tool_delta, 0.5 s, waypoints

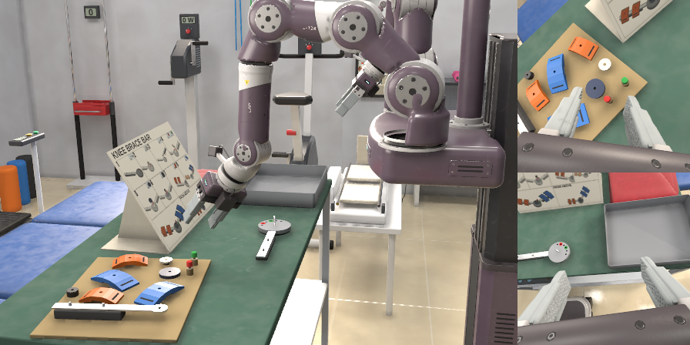R 239 297 1799, -64 76 10, 13 -2 99, 94. L -140 468 1325, -55 78 31, 80 37 47, 56. Base. Camera 614, 0 26 96, 100 2 0

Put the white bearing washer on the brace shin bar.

R496516501494499509500 L536484594509495436500 B500500500
